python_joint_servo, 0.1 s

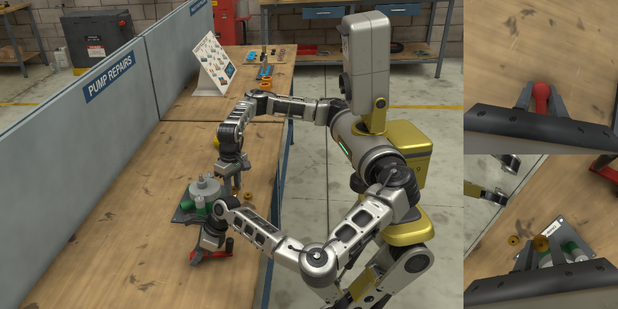R joints 98 23 -89 91 -83 94 -63, 455 -58 953, 1 0 -100, 75 66 1, 30. L joints 70 31 -70 88 -131 76 44, 598 135 866, 52 -5 -85, -15 -99 -3, 31. Torso joints 342. Base. Camera 517 1006 1725, -5 -86 -51, -99 11 -8
right.servo_j([1.713, 0.395, -1.546, 1.580, -1.442, 1.644, -1.096])
right.gripper.move(0.030)
left.servo_j([1.214, 0.549, -1.224, 1.536, -2.284, 1.325, 0.771])
left.gripper.move(0.031)
torso.move(0.342)
base.move(0.000, 0.000, 0.000)

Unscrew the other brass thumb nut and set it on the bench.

right.servo_j([1.682, 0.420, -1.569, 1.669, -1.461, 1.606, -0.871])
right.gripper.move(0.000)
left.servo_j([1.215, 0.548, -1.224, 1.535, -2.283, 1.326, 0.771])
left.gripper.move(0.021)
